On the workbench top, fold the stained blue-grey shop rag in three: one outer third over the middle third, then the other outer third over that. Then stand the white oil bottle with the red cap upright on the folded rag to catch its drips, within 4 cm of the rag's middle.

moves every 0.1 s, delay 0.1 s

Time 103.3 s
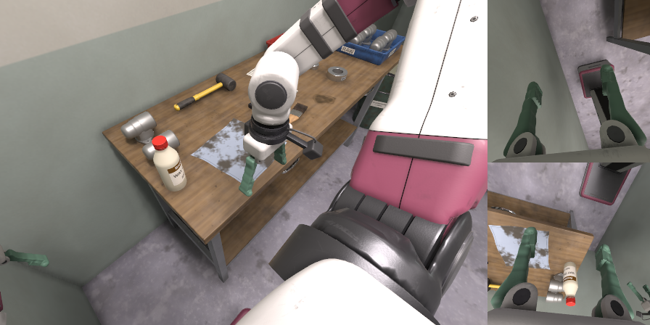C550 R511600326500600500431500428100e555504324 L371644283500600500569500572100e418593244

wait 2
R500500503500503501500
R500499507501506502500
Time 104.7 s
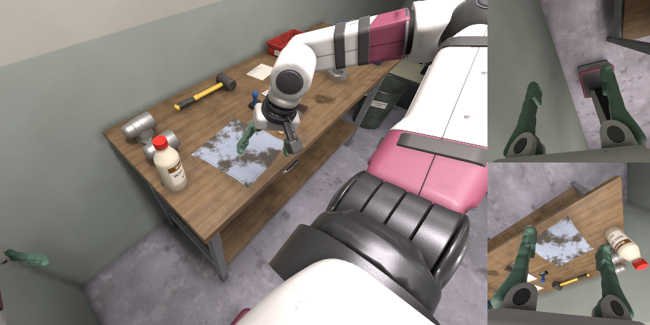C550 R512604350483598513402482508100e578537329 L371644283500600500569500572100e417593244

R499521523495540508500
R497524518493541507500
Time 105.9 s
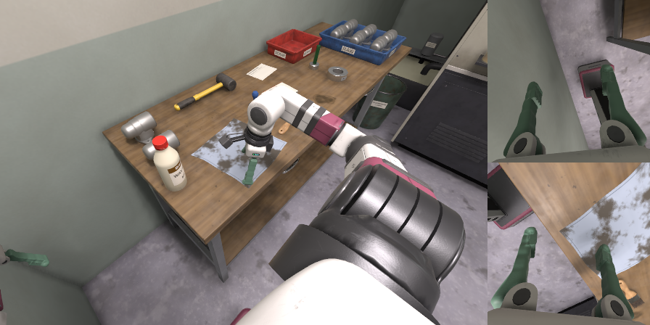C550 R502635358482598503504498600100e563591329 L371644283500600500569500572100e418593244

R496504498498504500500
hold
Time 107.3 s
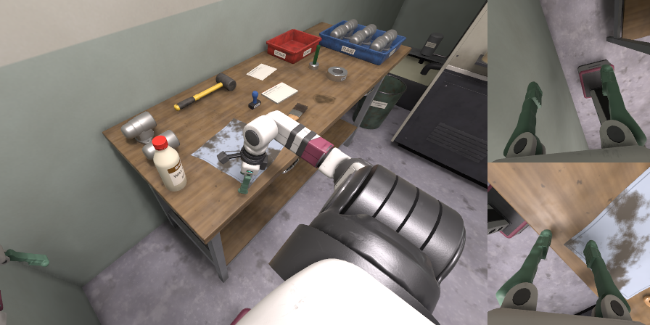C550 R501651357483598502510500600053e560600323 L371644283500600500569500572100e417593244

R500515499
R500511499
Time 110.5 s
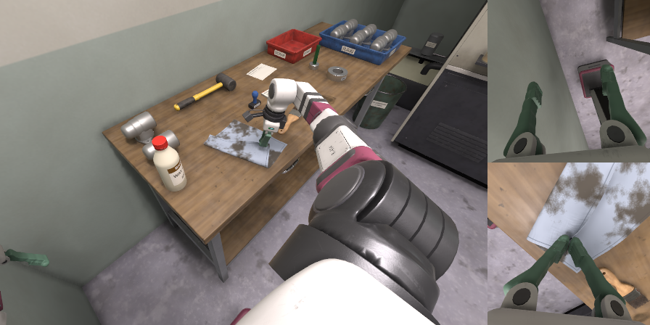C550 R518647395483598502510500599001e549584339 L371644283500600500569500572100e417593243

R499502489
R499501494
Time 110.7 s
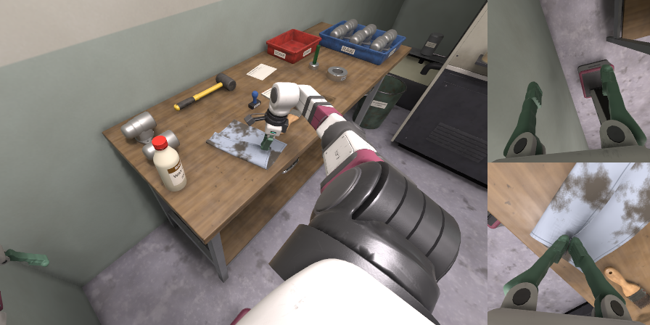C550 R519647391483598502510499599001e554586336 L371643283500600500569500572100e417593244

hold
hold
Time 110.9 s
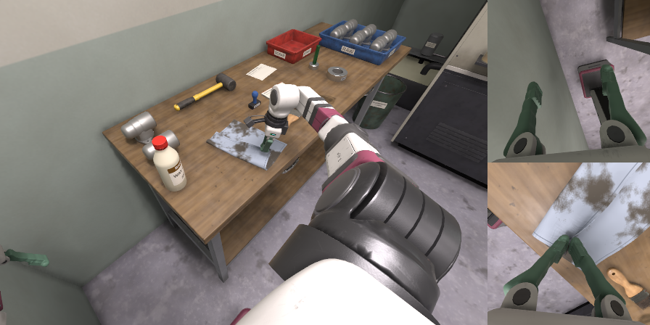C550 R519648390483598502510500599001e554586336 L371644283500600500569500572100e418593244

hold
hold
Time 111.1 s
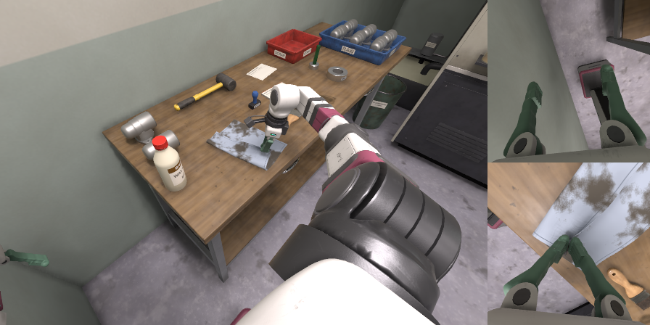C550 R519648390483598502510500599001e554586336 L371644283500600500569500572100e418593243

R500502496
R501505493
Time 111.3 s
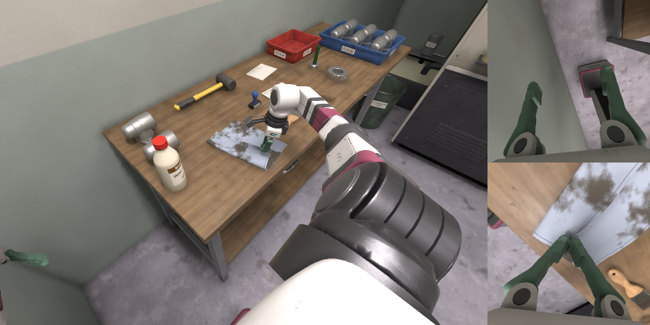C550 R519648389483598502510500599001e555586336 L371644283500600500569500572100e417593244

R501509491
R500512491
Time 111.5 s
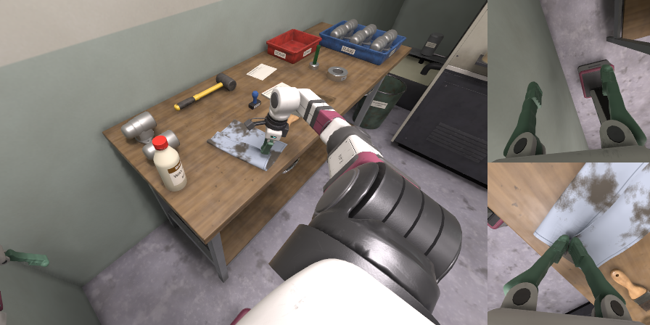C550 R519649388483598502510500599001e556587335 L371644283500600500569500572100e418593244

R499510494
R499508497500501500524
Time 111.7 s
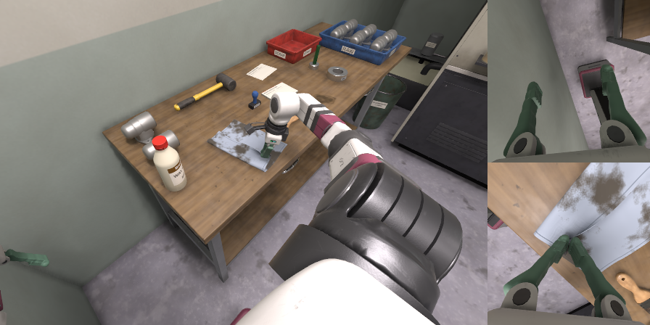C550 R519652386483598502510500599001e556588334 L371644283500600500569500572100e417593244

hold
R500501499
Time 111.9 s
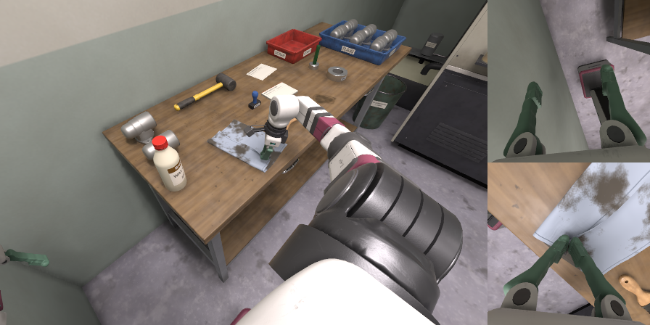C550 R519653386483598502511500599002e556589333 L371644283500600500569500572100e417593244

hold
hold
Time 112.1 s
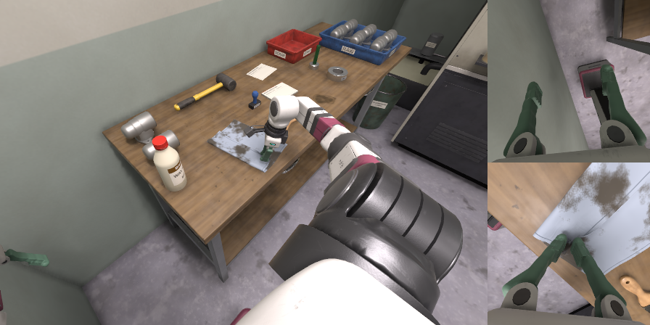C550 R519653386483598502511500599014e556590333 L371644283500600500569500572100e418593244

hold
R498500500
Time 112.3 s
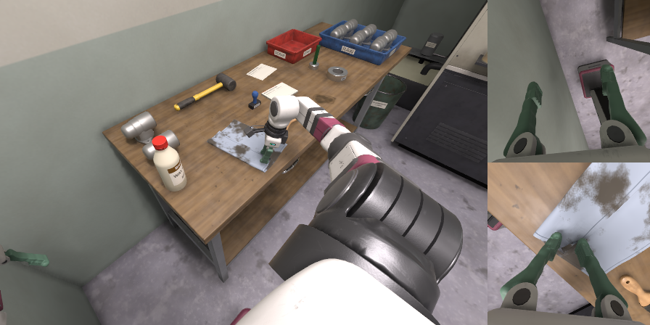C550 R519653386483598502511500599026e556590333 L371644283500600500569500572100e417593244

R491500502
R486501503
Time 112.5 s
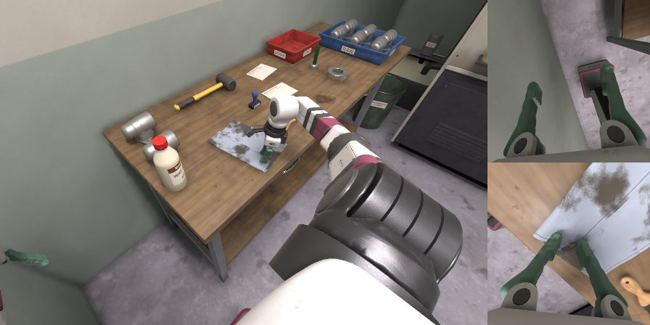C550 R517653386483598502511500599026e555590333 L371644283500600500569500572100e417593244

R488504504
R493506505
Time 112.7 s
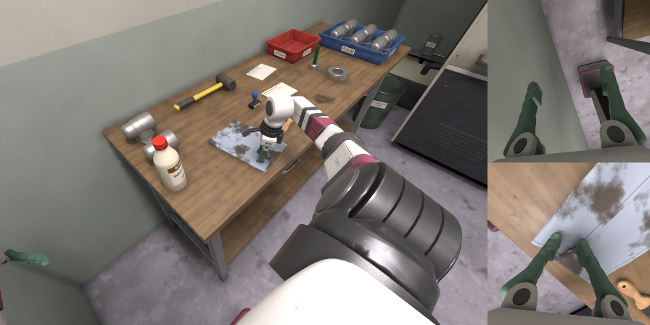C550 R515654387483598502511500599026e553590334 L371644283500600500569500572100e417593244

R505505508
R517503509
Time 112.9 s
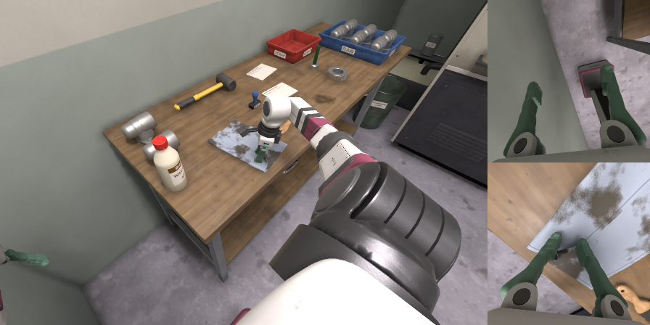C550 R514655388483598502511500599026e551590335 L371644283500600500569500572100e418593244

R523501510
R524499511
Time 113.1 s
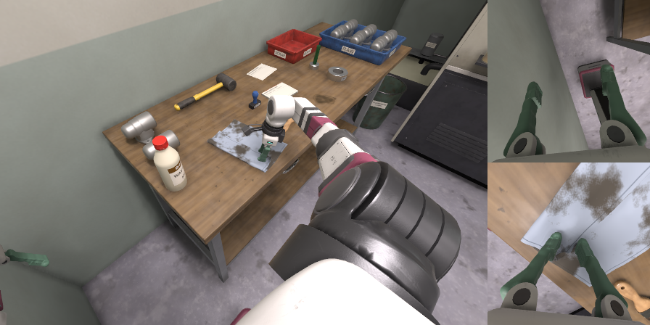C550 R519656390483598502511500599026e551589335 L371644283500600500569500572100e418593244

R520492509
R515483507
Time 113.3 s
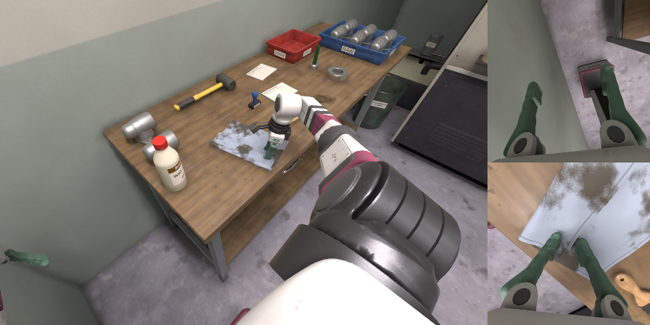C550 R524654393482598502511500599026e551586337 L371644283500600500569500572100e417593244

R509478504
R506479502
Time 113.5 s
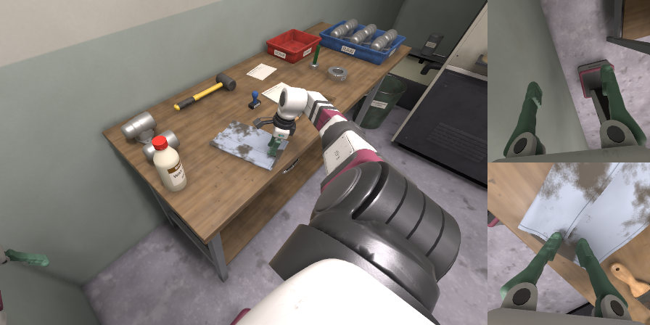C550 R527651394483598502511500599026e553585337 L371644283500600500569500572100e417593243

R503488500
hold
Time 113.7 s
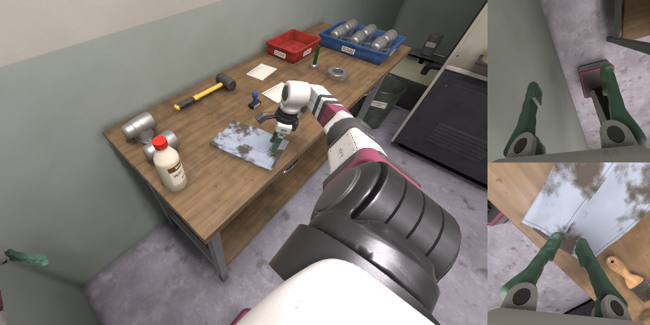C550 R528646394483598502511500599026e555583337 L371644283500600500569500572100e417593244

hold
hold
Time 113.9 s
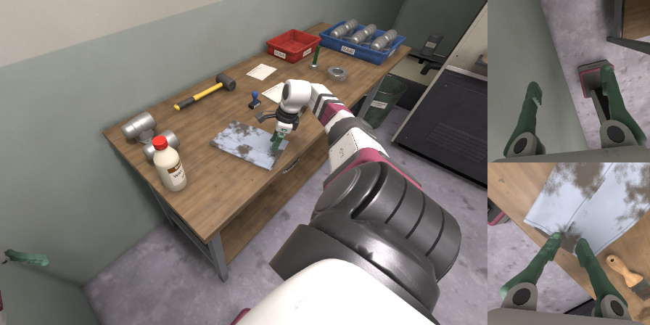C550 R528646394483598502511500599026e555583337 L371644283500600500569500572100e417593244

hold
R501499502501503501506
